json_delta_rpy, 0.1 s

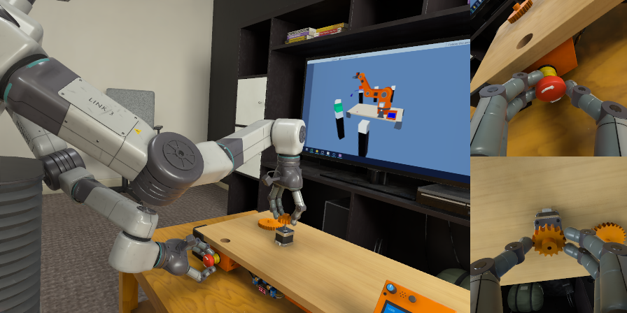R 818 -282 161, 8 1 -100, 0 100 1, 39, tips 0 -29 145, 12 27 147, -12 27 147. L 623 -196 37, 92 13 -37, -12 -81 -57, 26, tips 0 27 145, 12 -14 147, -12 -18 147. Camera 245 -847 447, 56 81 -16, 83 -56 6

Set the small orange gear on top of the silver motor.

{"right": {"grip": 0.33, "thumb": {"thumb_x": 0.0, "thumb_y": -2.1, "thumb_z": -0.7}}, "left": {"grip": 0.09}}
